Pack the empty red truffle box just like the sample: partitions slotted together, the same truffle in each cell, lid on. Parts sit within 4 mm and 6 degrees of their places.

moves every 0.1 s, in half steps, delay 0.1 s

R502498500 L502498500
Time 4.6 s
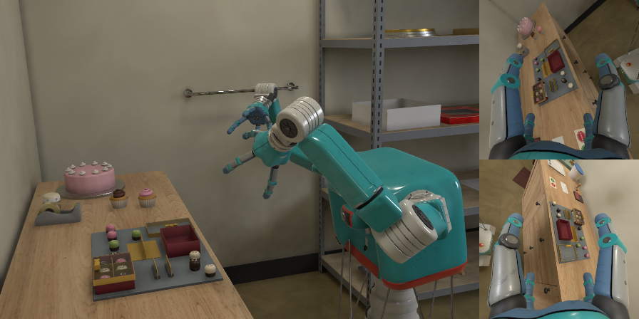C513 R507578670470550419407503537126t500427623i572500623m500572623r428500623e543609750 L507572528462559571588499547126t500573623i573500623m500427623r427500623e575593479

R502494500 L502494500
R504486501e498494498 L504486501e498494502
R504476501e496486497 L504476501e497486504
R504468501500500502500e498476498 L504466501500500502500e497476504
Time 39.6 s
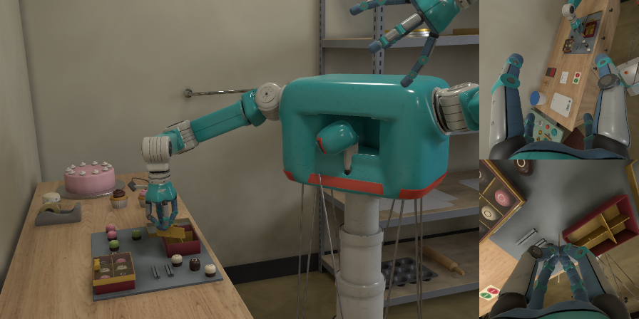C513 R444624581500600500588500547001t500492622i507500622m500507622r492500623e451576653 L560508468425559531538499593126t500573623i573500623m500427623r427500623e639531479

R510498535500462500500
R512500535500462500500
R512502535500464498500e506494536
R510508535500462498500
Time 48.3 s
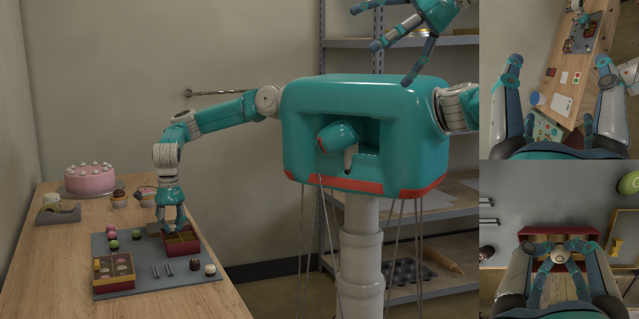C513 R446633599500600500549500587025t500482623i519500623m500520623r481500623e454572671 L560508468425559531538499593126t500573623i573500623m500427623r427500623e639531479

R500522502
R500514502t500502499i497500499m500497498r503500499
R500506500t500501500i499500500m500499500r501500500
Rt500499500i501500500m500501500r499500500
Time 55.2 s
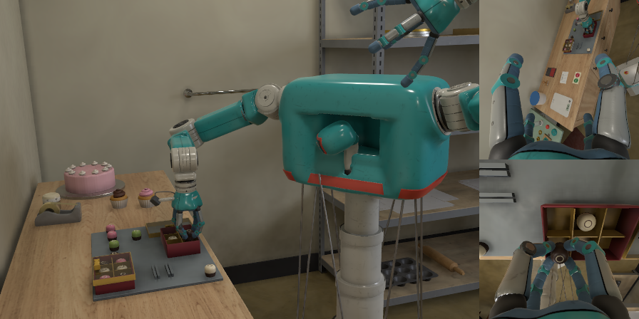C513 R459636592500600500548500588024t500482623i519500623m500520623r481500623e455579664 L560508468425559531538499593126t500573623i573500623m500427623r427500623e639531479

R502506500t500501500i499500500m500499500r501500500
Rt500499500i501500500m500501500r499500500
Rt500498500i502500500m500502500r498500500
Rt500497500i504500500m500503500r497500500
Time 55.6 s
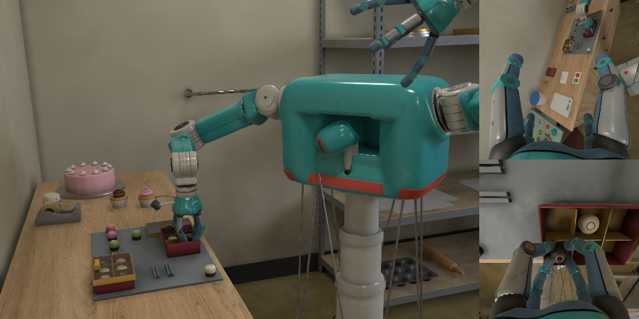C513 R459637592500600500548500588026t500481624i520500623m500521623r480500623e455580664 L560508468425559531538499593126t500573623i573500623m500427623r427500623e639531479

Ri503500500
Rt500498500m500503500r497500500
Ri502500500m500503500
Rr497500500
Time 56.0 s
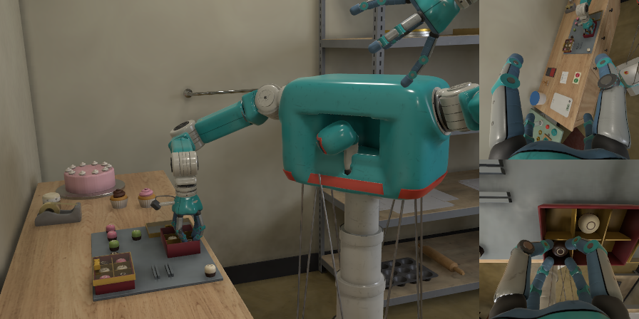C513 R459637592500600500548500588031t500479624i522500623m500523623r478500623e455580664 L560508468425559531538499593126t500573623i573500623m500427623r427500623e639531479

Ri501500500m500503500
Rr497500500
hold
hold
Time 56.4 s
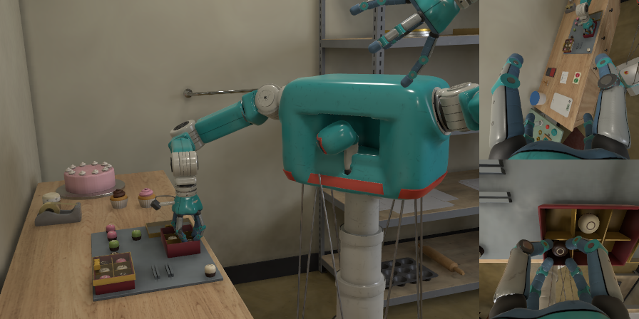C513 R459637592500600500548500588032t500479624i523500623m500524622r477500622e455580664 L560508468425559531538499593126t500573623i573500623m500427623r427500623e639531479

Ri501500500
Rm500502501r498500501
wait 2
R502484500r498500501
R504470494t500499500i501500500m500503501r497500501
R514468469t500497499m500500501r500500501
R526476442t500498500m500498500r501500500
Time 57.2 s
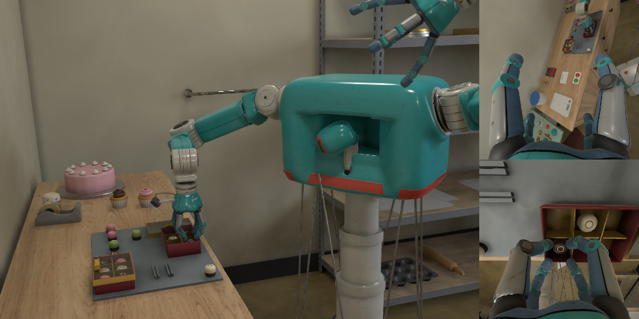C513 R460633591500600500548500588035t500478624i523500623m500526623r475500623e454580661 L560508468425559531538499593126t500573623i573500623m500427623r427500623e639531479

R533486424
R538492413
R540494411
R540494411
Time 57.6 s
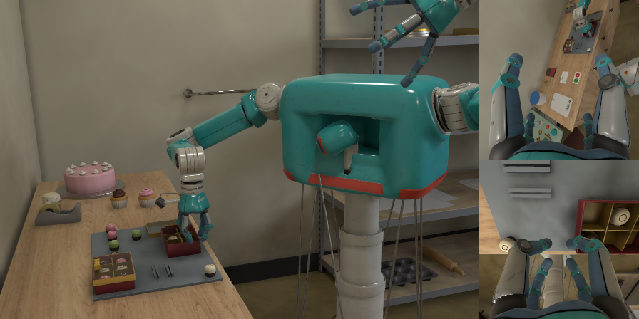C513 R467631573500600500548500588035t500476624i524500623m500524623r476500623e454586641 L560508468425559531538499593126t500573623i573500623m500427623r427500623e639531479

R537496417
R533498428e515502421
R525502448e506488443
R514504467500502502500e504490464
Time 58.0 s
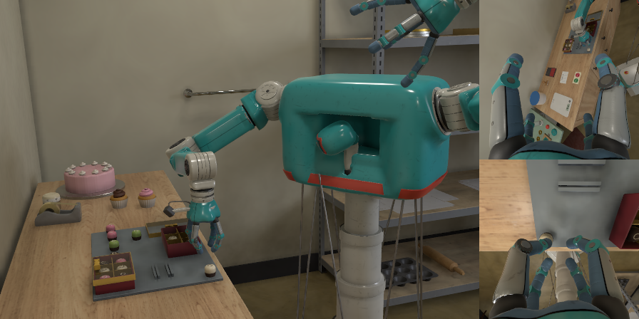C513 R475631556500600500548500588035t500476624i524500623m500524623r476500623e457586624 L560508468425559531538499593126t500573623i573500623m500427623r427500623e639531479

R507504487
R504500498500500500500
hold
hold
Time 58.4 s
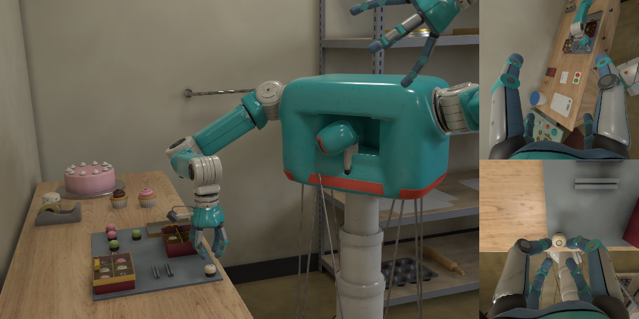C513 R476632553500600500549500587035t500476624i524500623m500524623r476500623e457586621 L560508468425559531538499593126t500573623i573500623m500427623r427500623e639531479

hold
R500510502
R500524504
R502536504
R502542502t500505500i497500501m500496500r505500500
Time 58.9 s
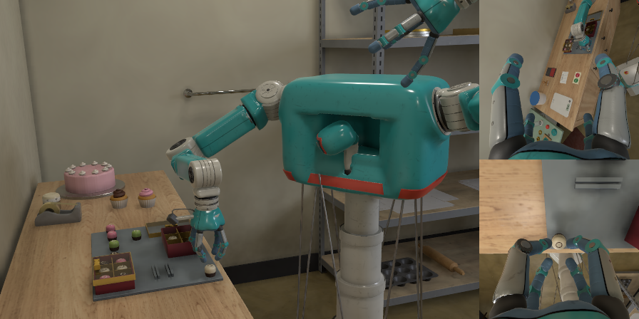C513 R476636553500600500549500587035t500476624i524500623m500524623r476500623e458588622 L560508468425559531538499593126t500573623i573500623m500427623r427500623e639531479

R502536502t500506500i496500501m500495500
R500526502t500506500m500495500r505500500
R500512500t500506500i494500500m500495500r506500500
Rt500501500i494500500m500499500r506500500
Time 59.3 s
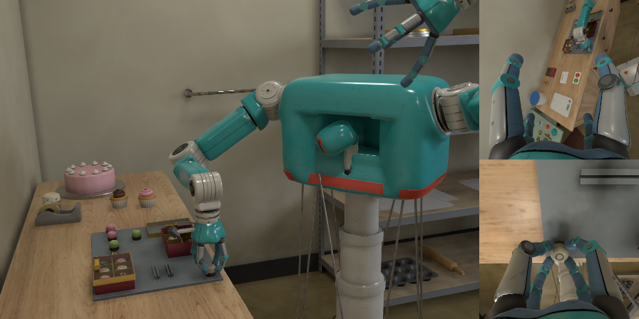C513 R476644553500600500549500587026t500481624i521500624m500521624r480500623e459590623 L560508468425559531538499593126t500573623i573500623m500427623r427500623e639531479

Rt500503498i496500498m500496498r503500498
Rt500505498i493500497m500492497r506500497
Rt500505498m500493497r505500497
Ri495500497
R502494502
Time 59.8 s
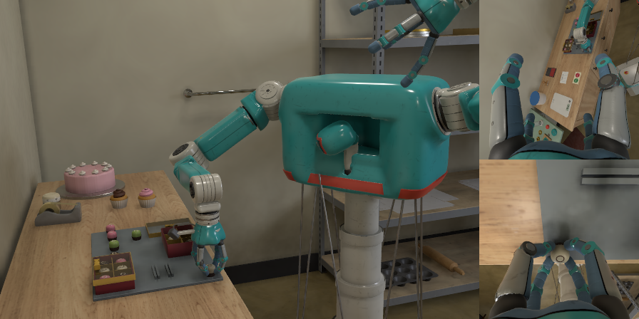C513 R476644553500600500549500587024t500483624i519500624m500520623r481500623e459590623 L560508468425559531538499593126t500573623i573500623m500427623r427500623e639531479

R500480502
R498462504
R493442518
R487434541
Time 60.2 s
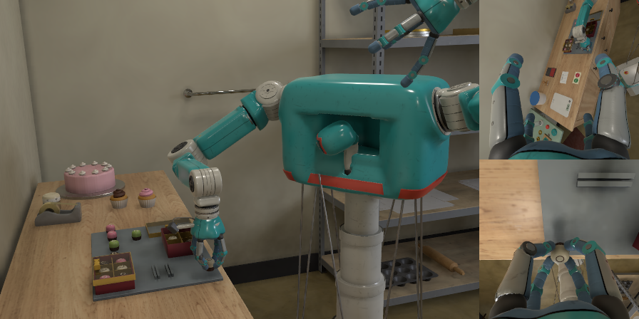C513 R475636555500600500549500587024t500483624i519500623m500520623r481500623e457587624 L560508468425559531538499593126t500573623i573500623m500427623r427500623e639531479

R474454568500500498500
R466480588
R462494597
R462498599
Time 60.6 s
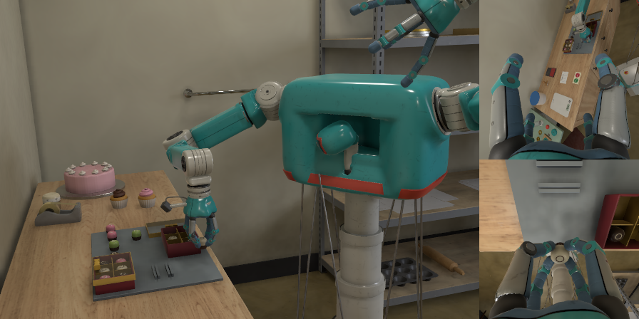C513 R468630572500600500549500587024t500483624i519500623m500520623r481500623e452581642 L560508468425559531538499593126t500573623i573500623m500427623r427500623e639531479

R462498599
R464498597
R466500592
R467502582
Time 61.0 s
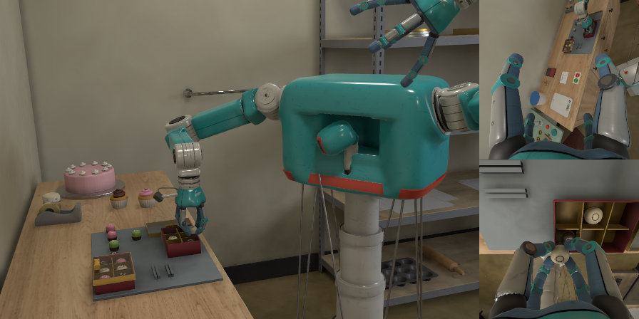C513 R460631593500600500549500587024t500483624i519500623m500520623r481500623e452572664 L560508468425559531538499593126t500573623i573500623m500427623r427500623e639531479

R476506562
R486508537
R493506516
hold
